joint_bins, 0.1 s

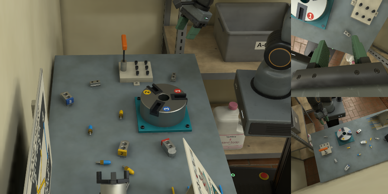R joints 17 -14 130 19 45 -67, 400 -57 260, 39 12 -91, 59 -79 15, 50. Torso joints 532. Base. Camera 571 1454 1162, -2 -78 -63, -100 -1 5

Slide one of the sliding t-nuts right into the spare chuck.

121 129 130 121 121 113 135 128 128 128 128
